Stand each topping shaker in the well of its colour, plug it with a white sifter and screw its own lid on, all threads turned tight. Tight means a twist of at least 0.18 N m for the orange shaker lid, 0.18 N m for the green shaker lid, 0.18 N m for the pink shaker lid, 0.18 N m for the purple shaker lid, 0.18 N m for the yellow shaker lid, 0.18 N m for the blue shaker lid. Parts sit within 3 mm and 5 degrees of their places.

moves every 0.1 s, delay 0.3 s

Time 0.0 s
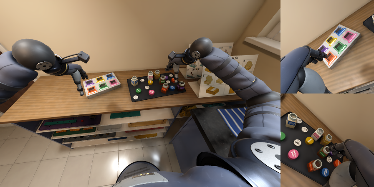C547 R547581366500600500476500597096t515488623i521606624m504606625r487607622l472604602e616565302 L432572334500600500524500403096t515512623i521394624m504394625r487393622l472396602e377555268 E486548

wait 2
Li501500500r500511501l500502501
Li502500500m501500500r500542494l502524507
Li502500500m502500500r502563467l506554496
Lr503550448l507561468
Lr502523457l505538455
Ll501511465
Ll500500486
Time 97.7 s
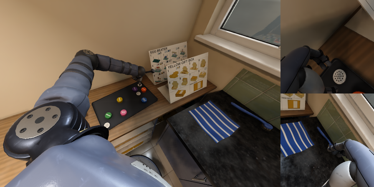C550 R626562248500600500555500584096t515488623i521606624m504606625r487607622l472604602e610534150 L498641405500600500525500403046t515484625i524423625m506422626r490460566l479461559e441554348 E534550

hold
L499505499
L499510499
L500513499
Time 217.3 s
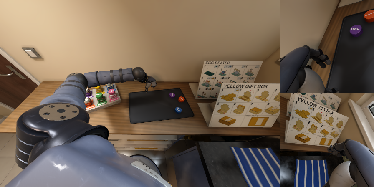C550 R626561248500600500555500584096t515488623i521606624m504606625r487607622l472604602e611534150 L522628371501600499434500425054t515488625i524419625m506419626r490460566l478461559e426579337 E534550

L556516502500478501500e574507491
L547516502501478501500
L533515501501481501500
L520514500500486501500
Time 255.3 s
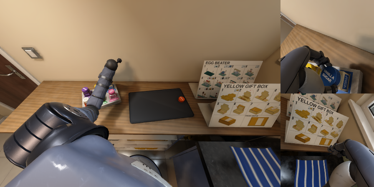C550 R626561248500600500555500584096t515488623i521606624m504606625r487607622l472604602e611533150 L435627391500600500589500455038t515481624i524429626m506428626r490457556l478459551e432612311 E534550

Lt501479495i498510497m500510497
Lt501477494i498511497m500511496
L500501500500509500500t502473493i499513497m500512496
L500501500500523501500t502471492i499514497m500514496
L500501499500535500500
L500501499500544500500e461494476
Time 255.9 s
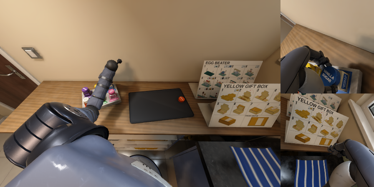C550 R626561248500600500555500584096t515488623i521606624m504606625r487607622l472604602e611533150 L435628391500600500589500455038t515481624i523429625m506428625r490457556l478459551e432613310 E534550

L500502499500549500500
L500502500500551500500
L500502499500551500500
L500502499500551500500
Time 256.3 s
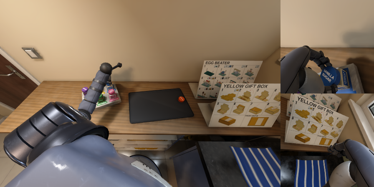C550 R626561248500600500555500584096t515488623i521606624m504606625r487607622l472604602e610533150 L436628391500600500558500418037t515481624i524429625m506428626r490457556l478459551e420612303 E534550

L500502499499551499500
L499502499499550499500e483478508
L499502499500550500500
L499502499500551500500
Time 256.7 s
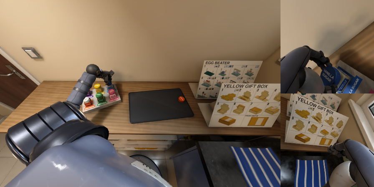C550 R626561248500600500555500584096t515488623i521606624m504606625r487607622l472604602e611533150 L436628391499600500485500401037t515480624i524428625m506428626r490457556l478459551e404604296 E534550

L499502499499551500500e503480532
L499502499499551500500
L499501500500538499500
L499501500500517499500
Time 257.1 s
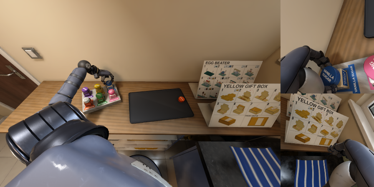C550 R626561248500600500555500584096t515488623i521606624m504606625r487607622l472604602e610533150 L436629391499600501421500439037t515480624i524428625m506428626r490457556l478459551e399594303 E534550

hold
hold
Lt502473492m500514495
L499500500t501487498i499507499m500507498
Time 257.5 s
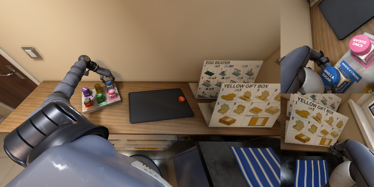C550 R626561248500600500555500584096t515488623i521606624m504606625r487607622l472604602e611533150 L436628390500600501401501487037t515480624i524429625m506428626r490457556l478459551e402588313 E534550

Lt500501500i500499500m499500500
Lt500502500i500498500m500499500
L498500500500498501500t500503500i500497500m500497500
L499500500499486501500t500503500i500497500m500496500
L500500500500472500500t500505500i500494500m500494500r500501502l500501502
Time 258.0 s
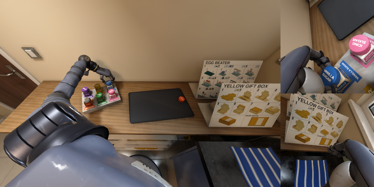C550 R626561248500600500555500584096t515488623i521606624m504606625r487607622l472604602e611533150 L436628390500600501401500488039t515481624i524428626m506427626r490457556l478459551e402588314 E534550

L500500499500461500500t500503500r500501504l501503503
L500500499500454500500i500497500r500503505l501502505
L501499500501450500500m500500499r500501506e499519471
L502499500501449500500
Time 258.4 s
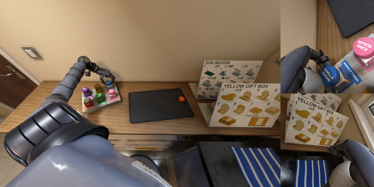C550 R626561248500600500555500584096t515488623i521606624m504606625r487607622l472604602e611533150 L435628390499600500406499467048t515485624i524423626m506422626r490458556l478459552e400590309 E534550

L502500501500450500500t500499500r500499503l500500502
L501501501500450500500r500500502e519522496
L501500501501450500500r500500502l500500502
L501500501500449500500
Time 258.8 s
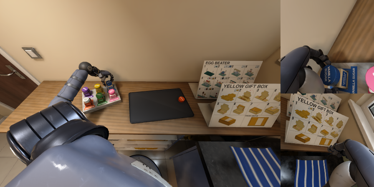C550 R626561248500600500555500584096t515488623i521606624m504606625r487607622l472604602e611533150 L436628390499600500452500412052t515487624i524420626m506420625r490460563l479461556e399598297 E534550

L501500501500449500500l500500502
L501500501500450500500
L501501501499450500500
L501500501499453500500
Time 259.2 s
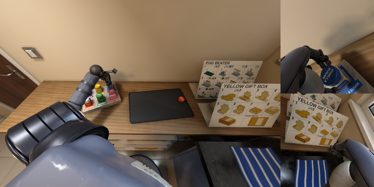C550 R626561248500600500555500584096t515488623i521606624m504606625r487607622l472604602e611533150 L436629391500600500526500404051t515486624i524420626m506420625r490459565l478461559e409607298 E534550

L501500500499471501500
L501500499499490501500
L500500499499498500500
hold
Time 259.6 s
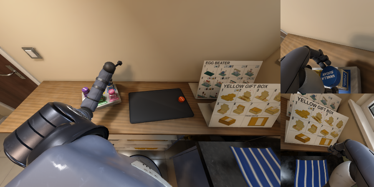C550 R626561248500600500555500584096t515488623i521606624m504606625r487607622l472604602e611533150 L436628391501600501585500447051t515486624i524420626m506420625r490459566l478461560e426612308 E534550

Lt500496500i500504500m500504500
Lt500495500i500505500
Lt500495500i500505500m500504500
Lt500496500i500506500m500504500
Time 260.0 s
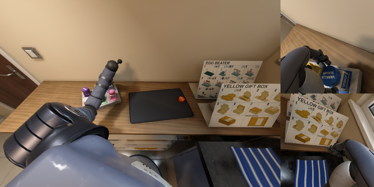C550 R626561248500600500555500584096t515488623i521606624m504606625r487607622l472604602e611533150 L436628391500600501589500455051t515486624i524420626m506420625r490459566l478461560e429612311 E534550

Lt500496500i500506500m500504500
Lt500501500i500501500m500499500
Lt501489498i499505499m500503499r500500499l501500499
Lt502478495i499510497m500508497r500500497l501500497
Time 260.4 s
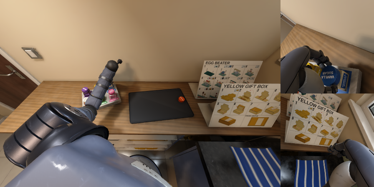C550 R626562248500600500555500584096t515488623i521606624m504606625r487607622l472604602e610533150 L436628391500600501589500455042t515482624i524425626m506425625r490459566l478461560e429611310 E534550

L500500500500502500500t502471492i498515496m500513496
L499500500499514500500r500500497l501500497
L499500500499528500500t503472492i498516496m500513496r500500497l501499497e474497486
L499500499499539499500t502475494i499514497m500511497
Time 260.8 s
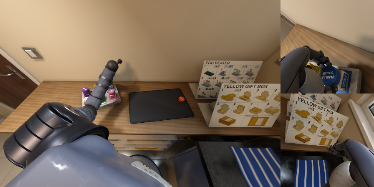C550 R626561248500600500555500584096t515488623i521606624m504606625r487607622l472604602e611533150 L436628391500600500589500455039t515480624i524426626m506426625r490459565l479461559e429611310 E534550

L499501499500547499500t502479495i499512498m500509498r500500497l500500498
L500501500500550499500t502476494i498513498m500510498l500500498
L500501499500550499500t502473493i498515497m499511497r500499497l500500498
L500501499500550499500t502472492i498516496m499512496l500499498
